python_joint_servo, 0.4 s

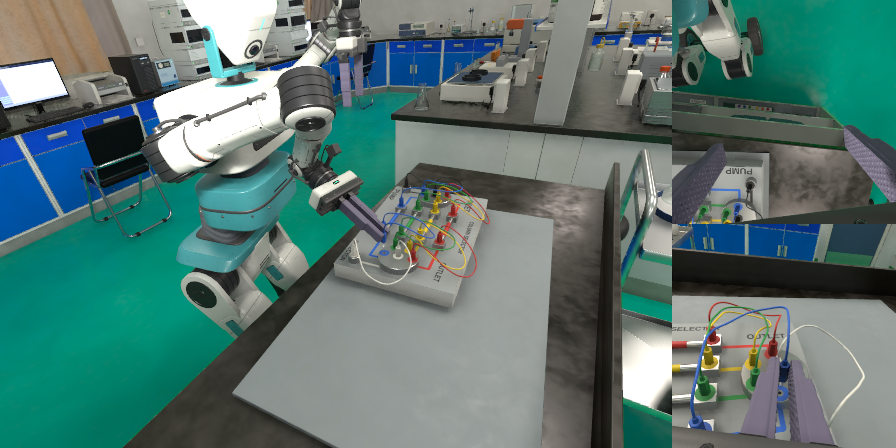R joints 111 1 -125 131 -123 107 156, 435 -126 116, 80 -37 -46, -42 -91 0, 11. L joints 158 73 -112 123 -49 115 -124, 261 320 306, 0 0 -100, 0 100 0, 128. Torso joints 304. Base. Camera 584 -777 558, -31 79 -52, 95 31 -8
right.servo_j([1.938, 0.015, -2.185, 2.282, -2.153, 1.870, 2.729])
right.gripper.move(0.011)
left.servo_j([2.751, 1.274, -1.950, 2.150, -0.851, 2.005, -2.165])
left.gripper.move(0.128)
torso.move(0.304)
base.move(0.000, 0.000, 0.000)

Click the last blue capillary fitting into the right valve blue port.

right.servo_j([1.920, 0.012, -2.206, 2.269, -2.171, 1.864, 2.738])
right.gripper.move(0.000)
left.servo_j([2.750, 1.275, -1.951, 2.151, -0.852, 2.004, -2.165])
